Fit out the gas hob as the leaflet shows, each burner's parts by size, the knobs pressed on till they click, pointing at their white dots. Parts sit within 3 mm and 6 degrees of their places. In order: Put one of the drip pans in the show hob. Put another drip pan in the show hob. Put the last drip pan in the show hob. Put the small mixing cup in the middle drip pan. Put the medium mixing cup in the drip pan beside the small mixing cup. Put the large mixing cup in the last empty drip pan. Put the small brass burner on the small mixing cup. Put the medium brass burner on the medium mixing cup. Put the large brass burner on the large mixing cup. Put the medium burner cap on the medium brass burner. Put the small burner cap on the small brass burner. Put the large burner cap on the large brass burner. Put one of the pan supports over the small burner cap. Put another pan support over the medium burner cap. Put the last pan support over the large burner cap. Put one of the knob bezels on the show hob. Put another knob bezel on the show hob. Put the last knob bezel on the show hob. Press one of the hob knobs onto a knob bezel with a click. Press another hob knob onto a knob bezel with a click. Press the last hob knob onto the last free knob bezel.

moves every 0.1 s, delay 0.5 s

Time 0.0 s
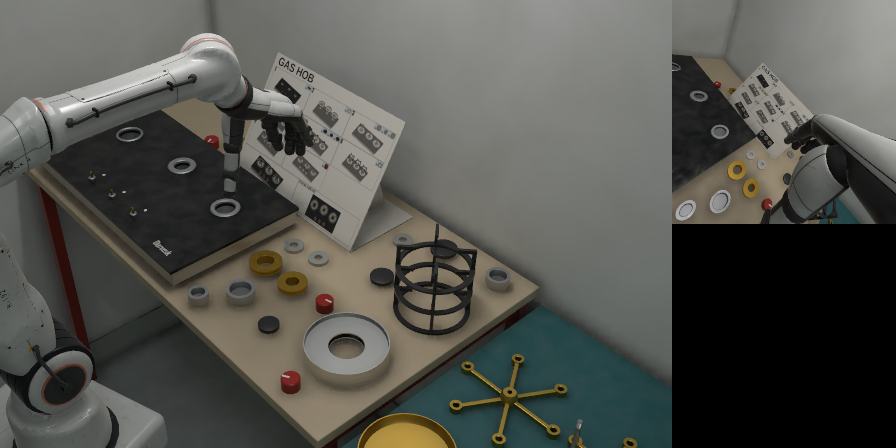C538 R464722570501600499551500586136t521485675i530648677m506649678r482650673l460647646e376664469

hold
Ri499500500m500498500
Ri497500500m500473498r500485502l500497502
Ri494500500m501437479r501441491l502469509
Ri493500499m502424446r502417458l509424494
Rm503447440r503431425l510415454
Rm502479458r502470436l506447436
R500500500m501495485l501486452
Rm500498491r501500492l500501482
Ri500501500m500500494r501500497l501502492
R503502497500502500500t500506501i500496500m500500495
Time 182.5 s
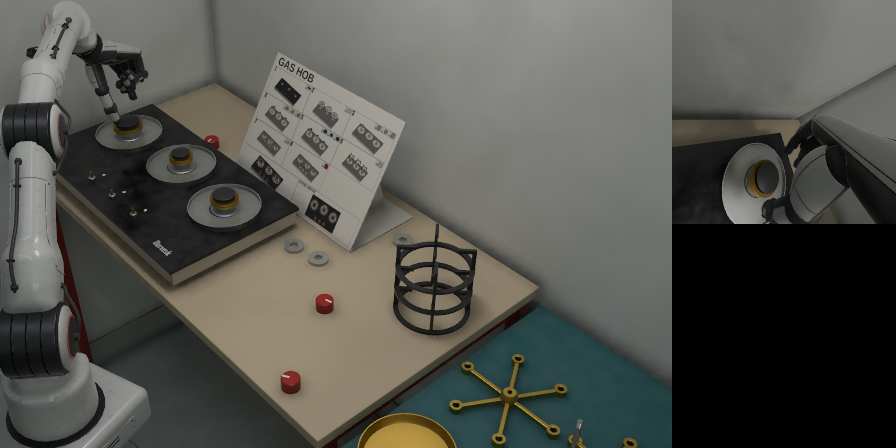C538 R374767703524597494517502598076t521505678i522634674m508570625r485557605l470554590e368705570

Ri500501499r500509494l499506492
R504498496500501500500t500505502i500494506m500496505r500498505l502494507
R512498490500503500500t500510508i500488512m500490511r500489512l503490512
R521497482501505501500t500512511i500488512m500488512r500487512l503490511
R530495475501507501500t500512510i500488511m500488511r500488510l502495505
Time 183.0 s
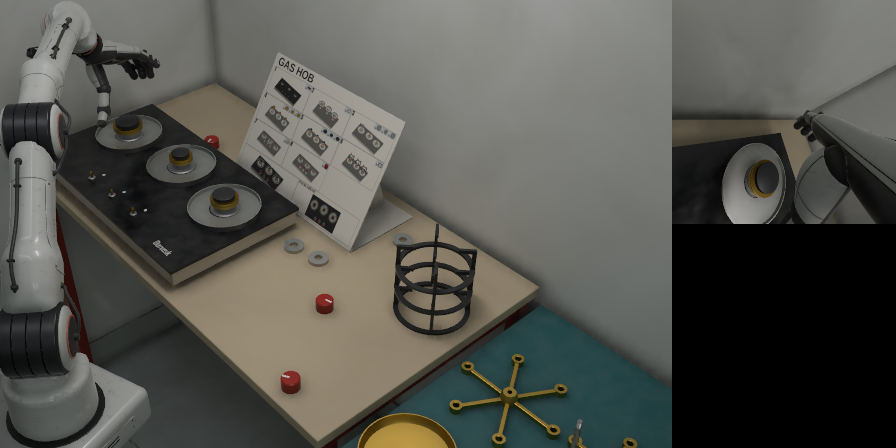C538 R374767703524597494517502599136t521448651i530684648m506681649r482677649l456674623e368705570

R538494469501509501500t500505505i500495505m500494505r500495505l501495504
R544494464502510501500i500495504m500495504r500496503
R547494462502511501500t499500500l500498502
R548493460501511501500t500501500m500498502r500499501
R548494460501511501500t500502500m500499501
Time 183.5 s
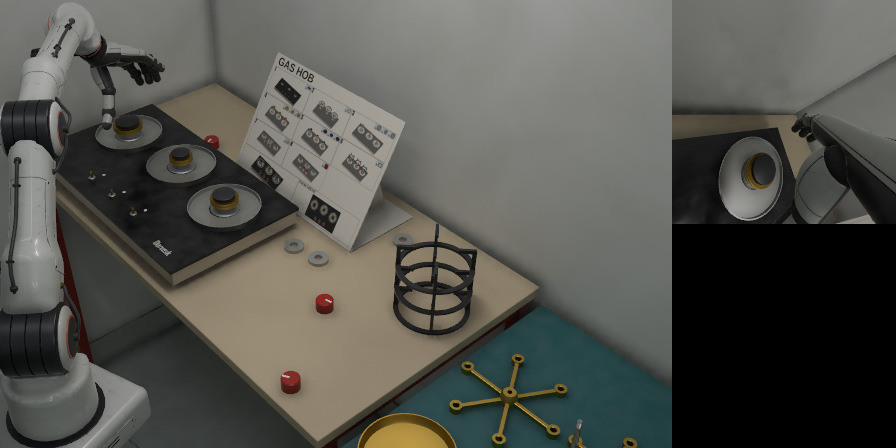C538 R378767699523597493521502598136t521457657i530674658m506676659r482674655l459669629e369701567

R548494460501511501500
R549494460501512500500t500502501i500498501m500498500
R548494461501512500500i500500501m500500501
R548494461501511500500t500502501i500499500m500499500
R548494460501511500500i500501499m500501500
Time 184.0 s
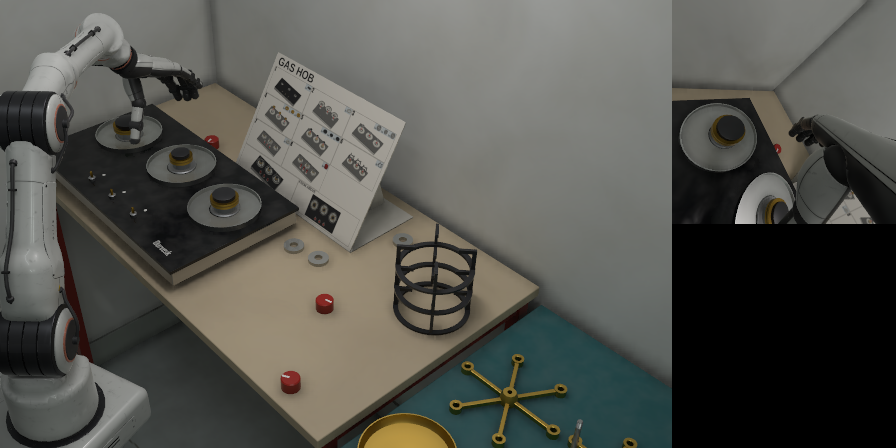C538 R402764680519598494539498592136t521463663i530666665m506667666r482668661l460664633e376687549

R548494460501512500500t500501500
R548494461501512500500i500501500
R548494461501511499500
R548494460501511499500
R548494461501511499500
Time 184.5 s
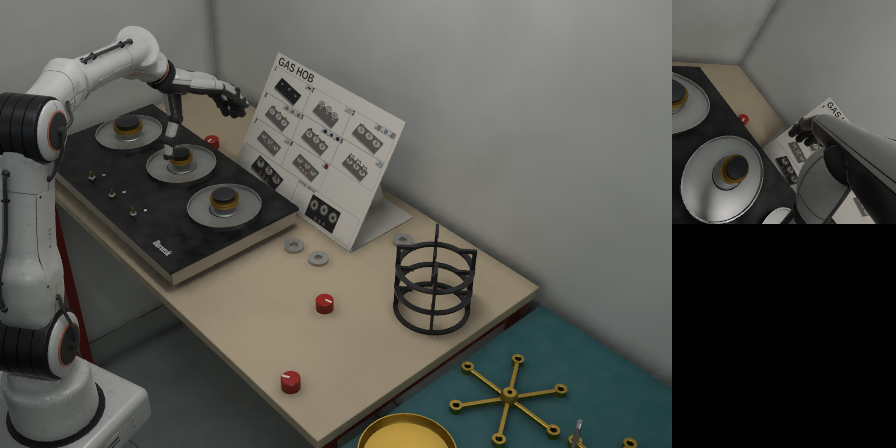C538 R427762659515599494558496582136t521466664i530666666m506667667r482668661l460664633e380680533

R549494460502512499500
R548494460502512499500
R548494460501511499500
R548494461501511499500
R548494461502512498500
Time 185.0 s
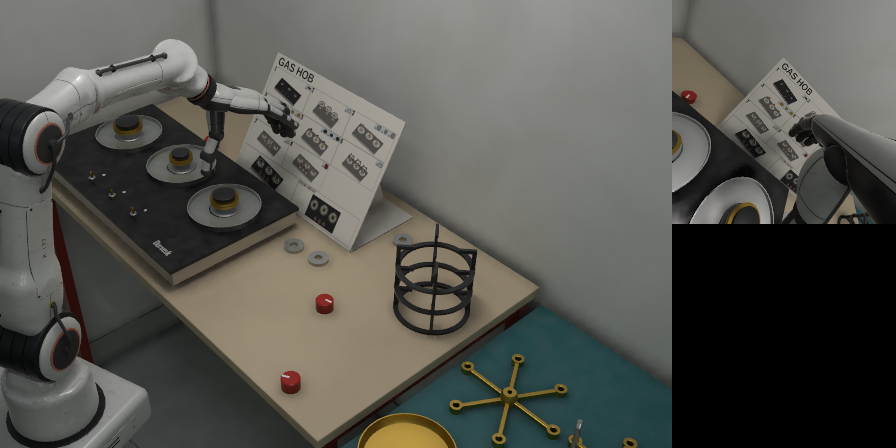C538 R453759638513599495574494567136t521467664i530666665m506667666r482668661l460664633e382677522

R547493461502512498500
R547493461501511498500
R548494461501511498500
R548495461501511498500
R548494461502511498500
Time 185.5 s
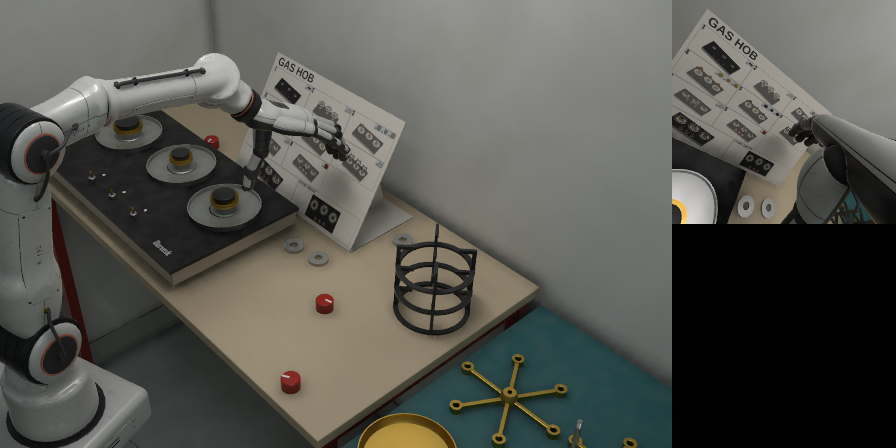C538 R480757616512599497586491550136t521467664i530666665m506667666r482668661l460664633e384677517

R547494461502512498500
R547495462501512497500
R546496463501511497500
R542498465501510498500
R537499469501509498500
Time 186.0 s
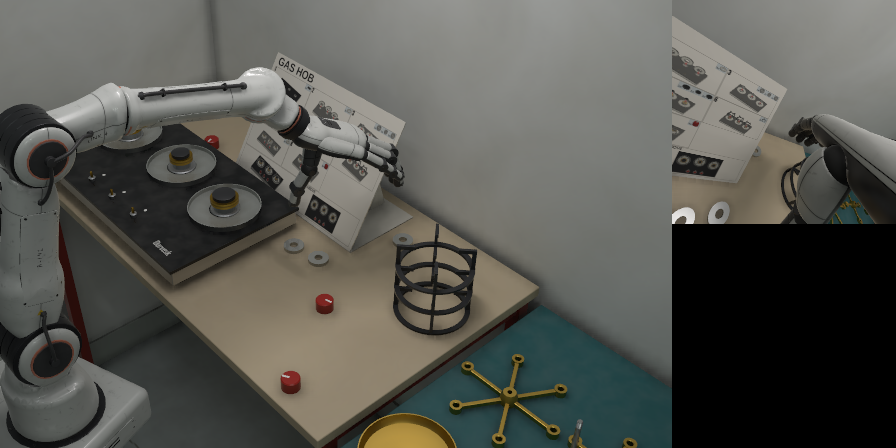C538 R505754594512599498595489530136t521467664i530666665m506667666r482668661l460664633e388677516

R531500475501508497500
R524501481500506497500
R516503487500504498500
R510502492
R506502495500501499500
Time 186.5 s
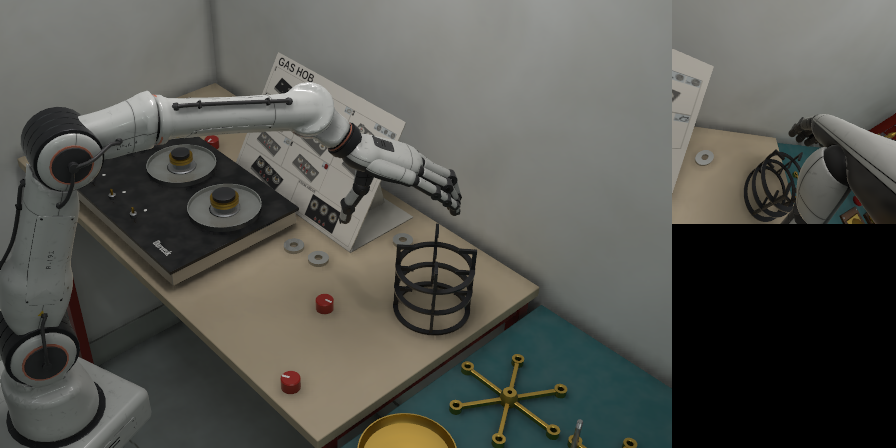C538 R530752574514599499599487509136t521467664i530666665m506667666r482668661l460664633e399680518

R503500497500501499500
hold
hold
hold
hold
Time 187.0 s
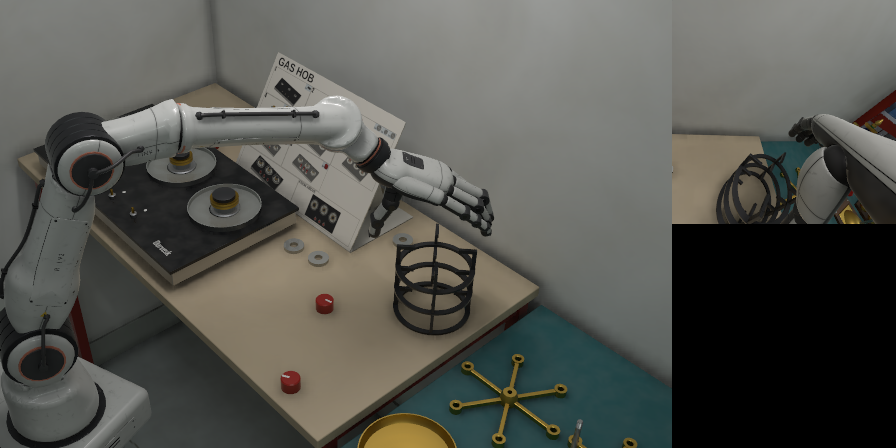C538 R542754564515599499599485499136t521467664i530666665m506667666r482668661l460664633e405682518

hold
R498499501
hold
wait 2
R499504501
R500510501
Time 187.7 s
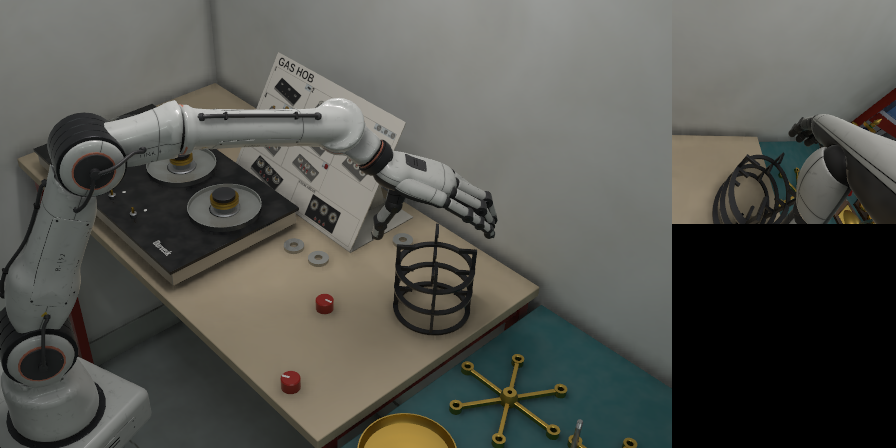C538 R543754564516599499599484498136t521467664i530666665m506667666r482668661l460664633e406682518

R500516501
R499518500
R499518500
R499518500
R499515499
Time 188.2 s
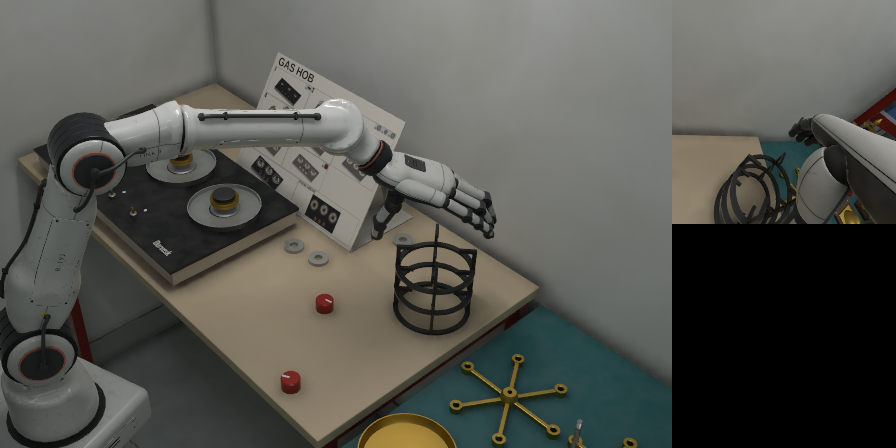C538 R543755564516599499599484498136t521467664i530666665m506667666r482668661l460664633e406682519

R499511499
R499507499
R499504500
hold
hold
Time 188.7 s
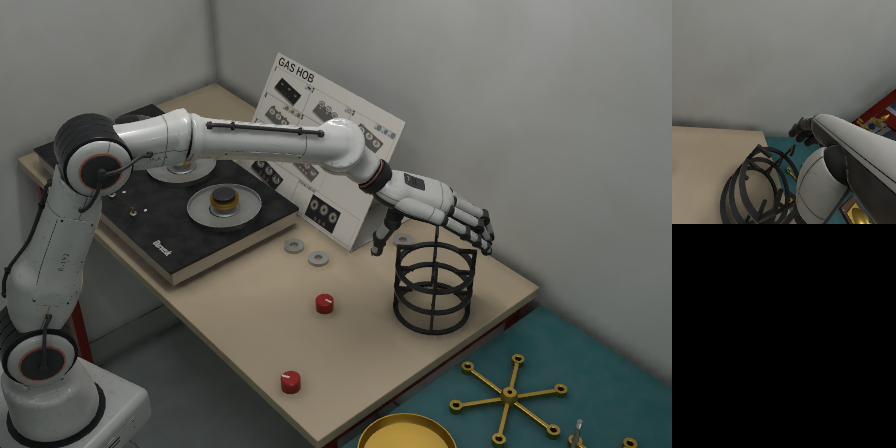C538 R543766565516599499599484498136t521467664i530666665m506667666r482668661l460664633e408683520

Rt500502502i500497502m500497502r500497502l500499501
Rt500508505i500491506m500491506r500491506l500493506
Rt500511508i500488509m500488509r500488508l500490508
Rt500509506i500488508m500498501r500488508l500489508
Rt500506504i500487507m500503497r500488506l500489508
Rt500506503i500485504r500488503l500490507
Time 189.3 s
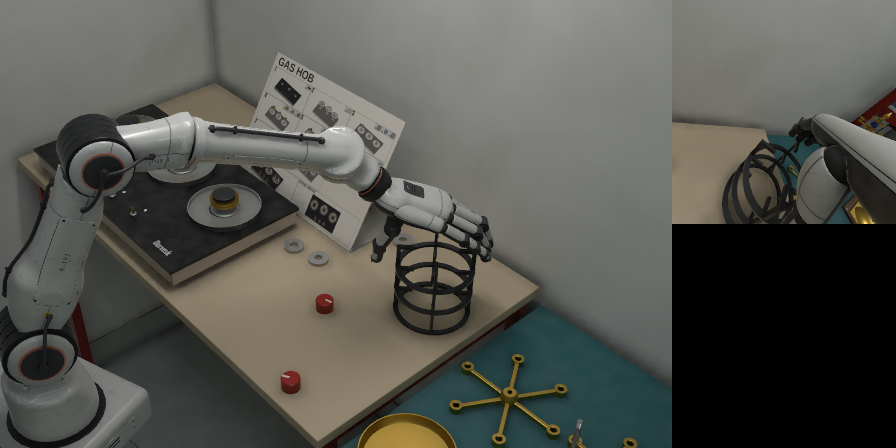C538 R543769565516599499599484498136t521467664i530666665m506667666r482668661l460664633e409684520

Rt500509504i500487502m500503498r500488501l501491506
Rt500512503i500490500r500489500l501492504
Rt501501500i500501499m500499500r500506500l500503498
Rt501504501i500507500m500496501
Rt500513503i500501501m500492502
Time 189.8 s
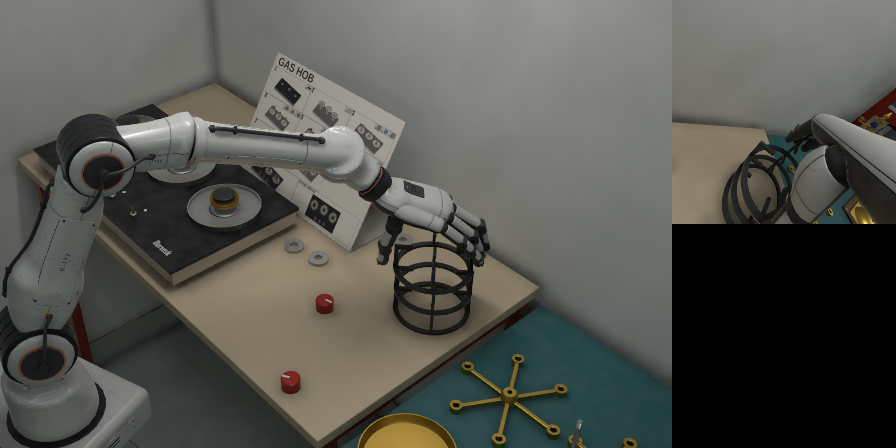C538 R543769565516599499599484498136t521478672i530651676m506661671r483652671l460651643e409684520

Rt499522505i500493503m500490503
hold
Rt499520505i500492501m501482506r500497500l500498501
R500499499t499516504m502479506
Rt498514503m502478506l500498501
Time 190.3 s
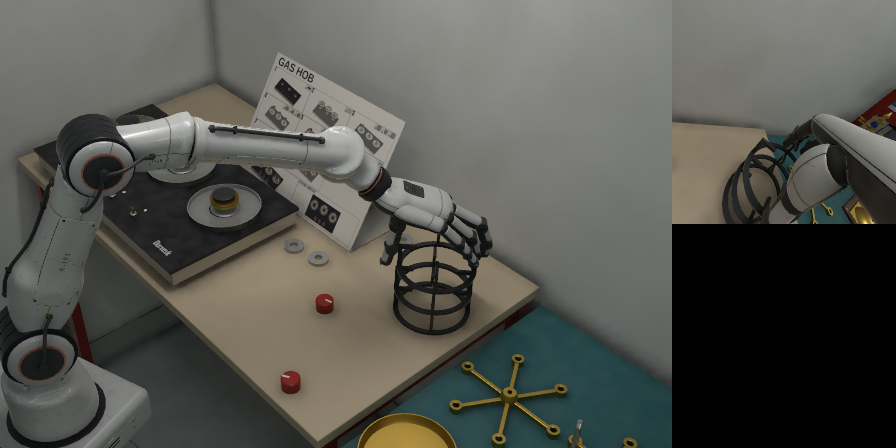C538 R543769565516599499599484498136t522484675i530641679m506666668r482647673l460646646e409684520

hold
R498498500
R498492500t498512502i500499500m501480505r500498500l500499501
R497486501
R489483507500497500500
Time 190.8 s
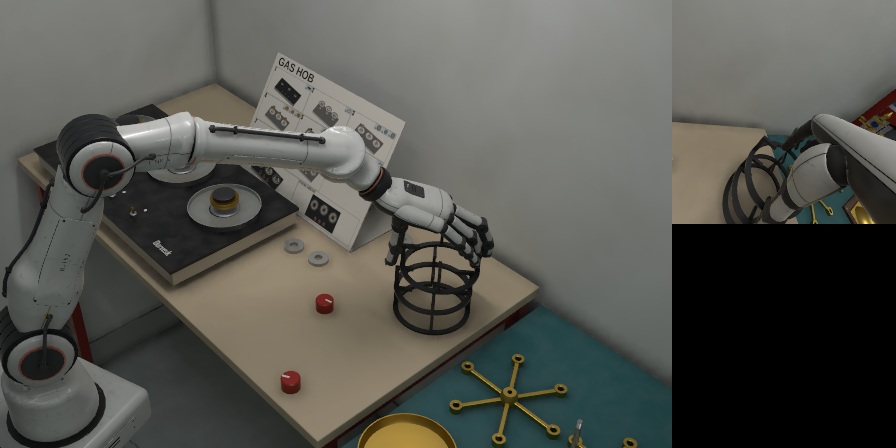C538 R543769564516599499599484498135t522494677i529630681m505670668r483647673l460645646e409684520

R480485513500493500500t499516503i500499500m501483504r500499500l500499501
R471488519500490500500
R465492524500488501500
R460495528500487502500
R457496530500486502500t498514502
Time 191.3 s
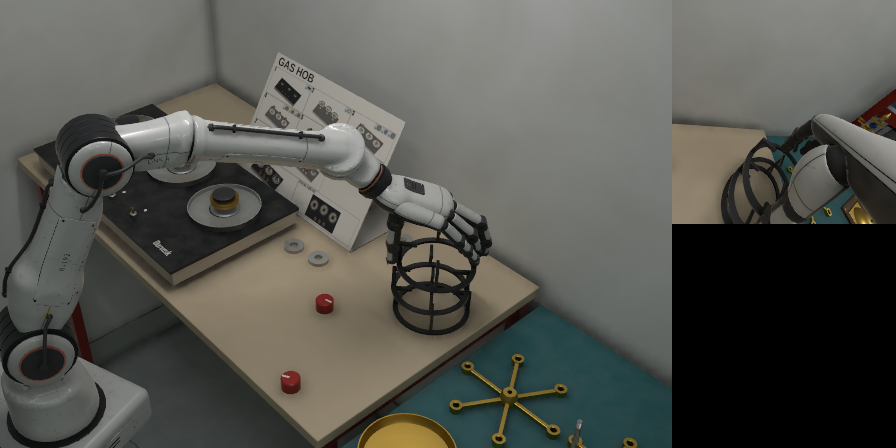C538 R543765565516599499599484499131t521494678i529629681m505665671r483645672l460644647e407683519

R456496531500485502500
R456497531500485502500
R457498531501485502500
R456498531501485502500
R456498531500485502500
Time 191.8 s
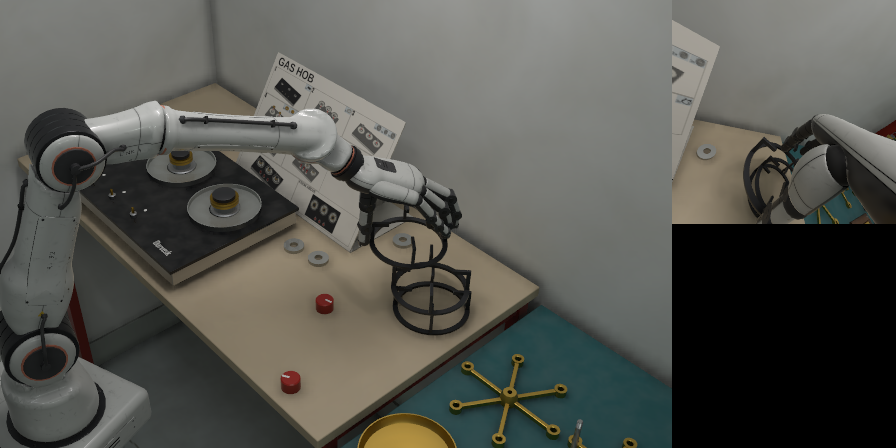C538 R527762576515599501597485517131t521495678i529628681m505666671r483644672l460641649e397679517

R455499532500485503500
R456498532500485503500
R456498531500485503500
R457498531501485502500
R456499532501484502500
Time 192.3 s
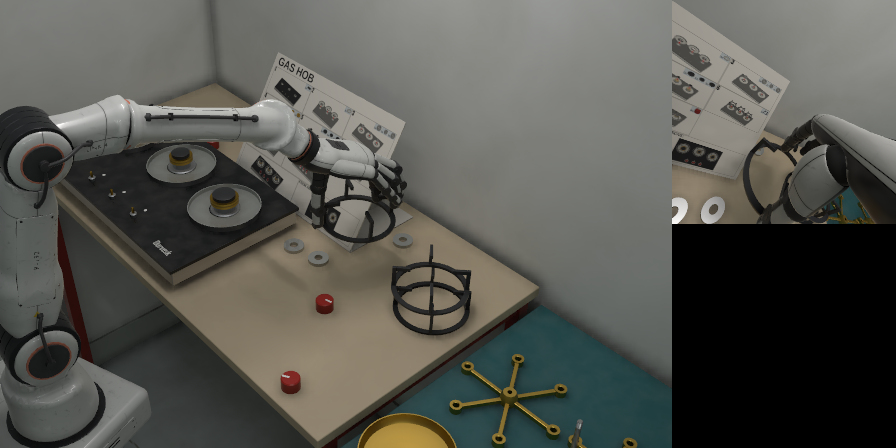C538 R504761594512599504589487544130t521495678i529628681m506665671r483644672l460641649e387677513

R456498532500485502500
R456498532500485502500
R457498531500485502500
R456498531500485502500
R456498532500485502500
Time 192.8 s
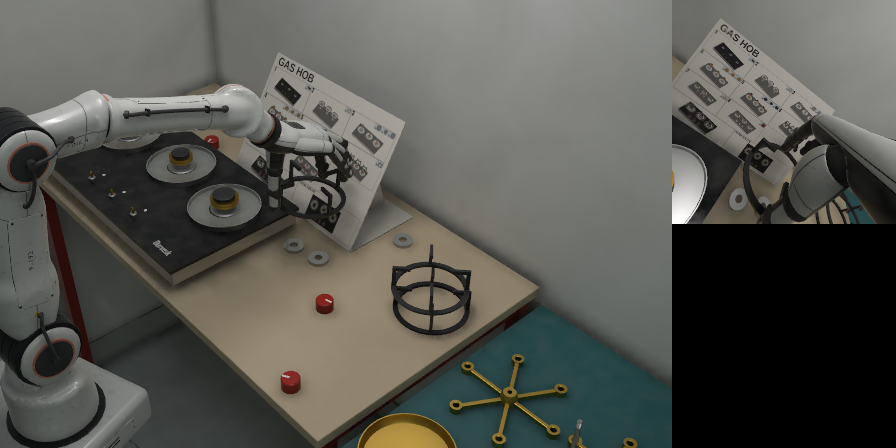C538 R480761611508599506574490567130t521495678i529628681m506665671r483644672l460641649e381676512

R456499532500485502500
R457499532500485502500
R456498532500485502500
R456498531500485502500
R457498531500485502500
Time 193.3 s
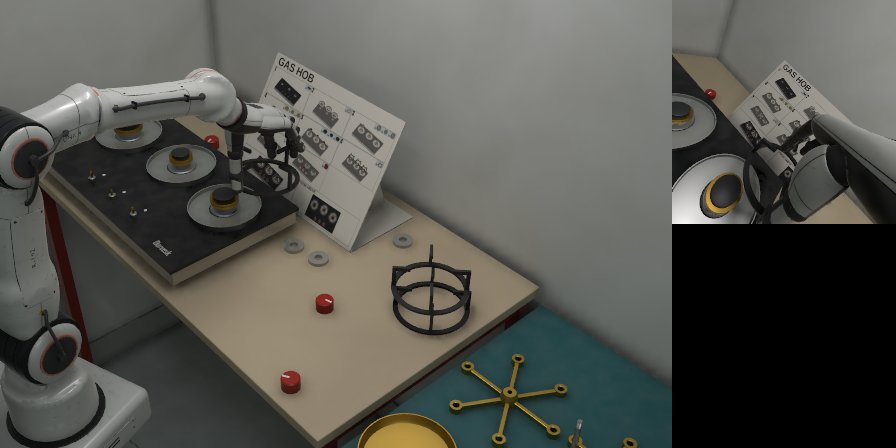C538 R456761629505600505552493585130t521495678i529628681m506665671r483644672l460641649e380676513

R458500530500486502500
R459503529500486502500
R465509525501488501500
R472514521501491501500
R481516514501494501500
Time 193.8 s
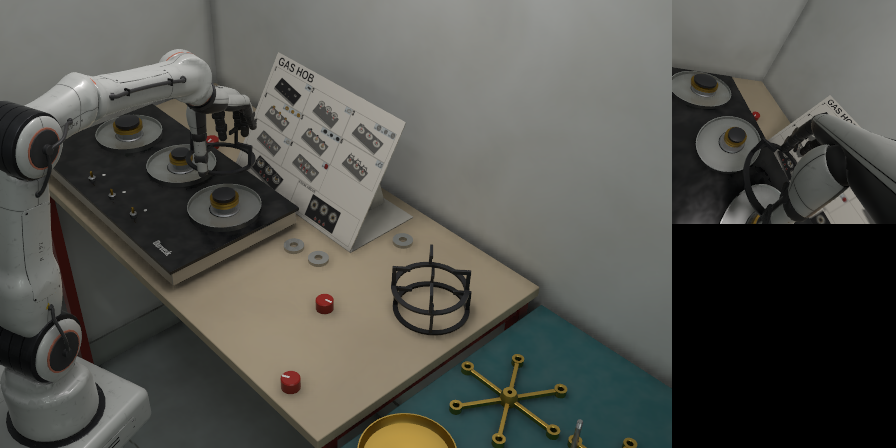C538 R432761646502600504526496597130t520495678i529628681m506665671r483644672l460641649e382677520

R488516508501496502500
R495512503501498501500
R499508501
R499504499
R500501499
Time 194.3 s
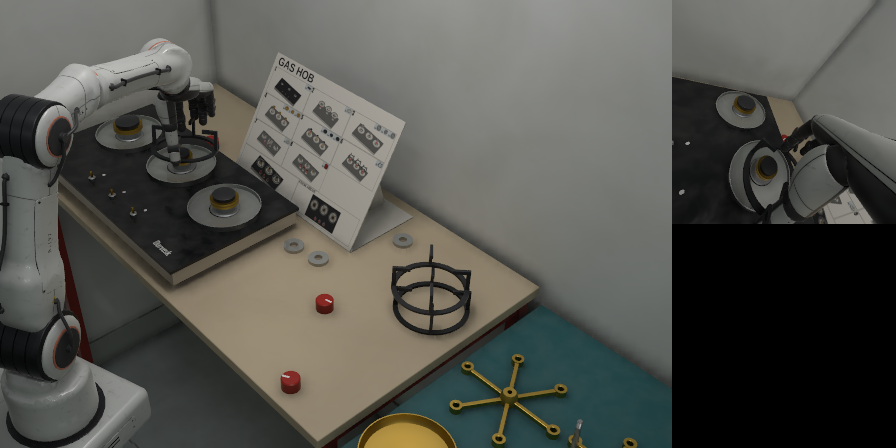C538 R412765661501600502502498600130t520495678i529628681m506665671r483644672l460641649e383680531

R500499499
hold
hold
hold
hold
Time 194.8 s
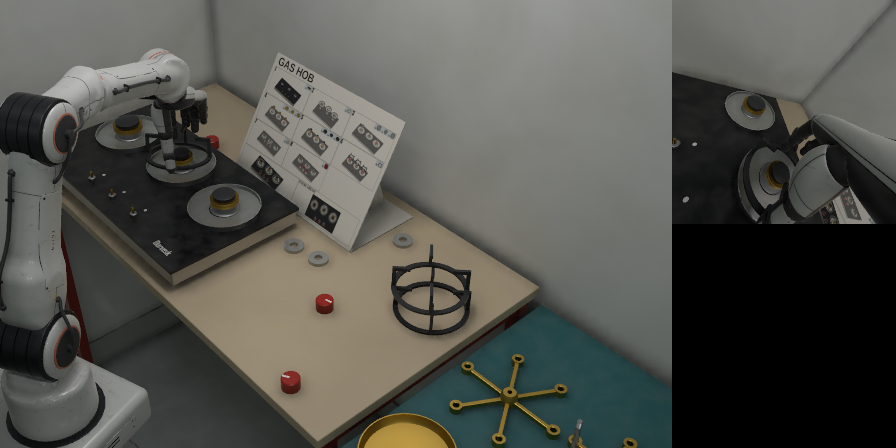C538 R409772664500600502498498600130t520495678i529628681m506665671r483644672l460641649e384681534

Rm501481504
R502498498
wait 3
R500499498501499499500
R499501497501499496500
R499503497501499496500
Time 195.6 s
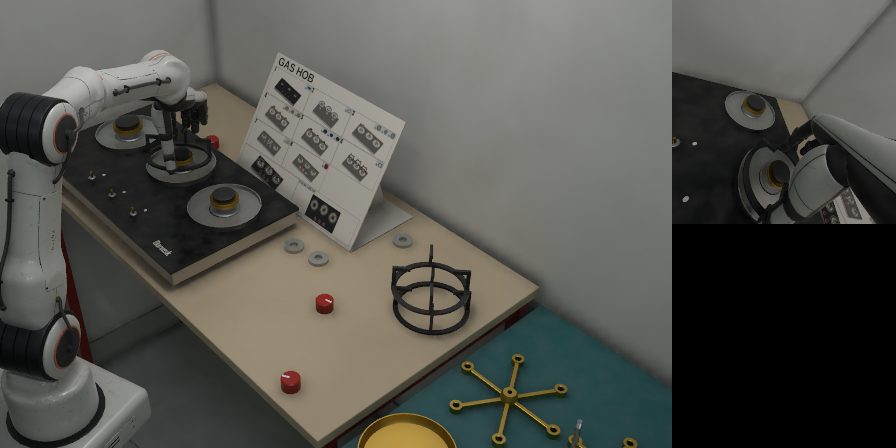C538 R409772664500600502498498600130t520495678i529628681m506665672r483644672l460641649e384681534

R499504498501499497500
R500505499
R500504500
R501503501
R501501502
R500499503501500500500
